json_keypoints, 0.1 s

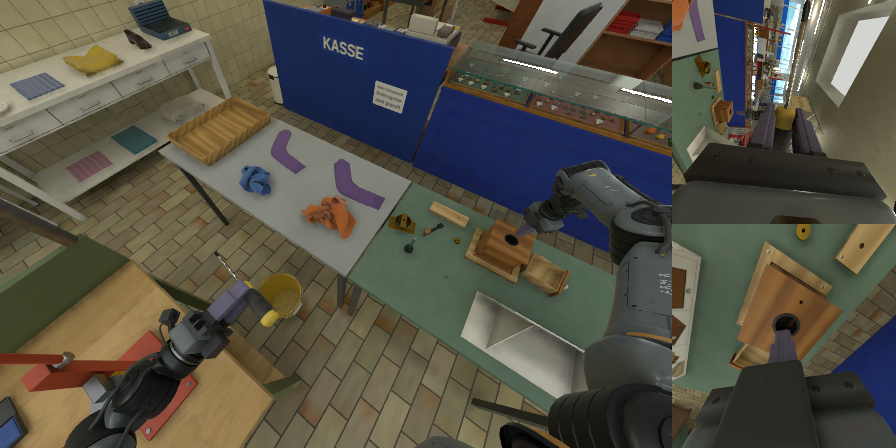R 305 -802 174, 0 0 -100, 94 -35 0, 0. L 408 84 430, 42 -90 9, -3 8 100, 27. Base. Camera 222 -29 875, 48 -22 -85, -42 -91 0
{"right": {"points": [304.7, -801.9, 294.1, 295.2, -798.1, 174.1, 314.0, -805.1, 174.0]}, "left": {"points": [357.1, 192.4, 419.5, 407.0, 86.0, 453.0, 408.6, 82.3, 406.6]}, "base": [0.0, 0.0, 0.000]}

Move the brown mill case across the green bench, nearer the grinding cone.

{"right": {"points": [304.6, -803.1, 288.1, 295.0, -799.3, 168.1, 313.9, -806.3, 168.1]}, "left": {"points": [357.0, 192.4, 419.6, 407.4, 84.9, 439.9, 408.0, 83.3, 420.0]}, "base": [0.0, 0.1, 0.000]}
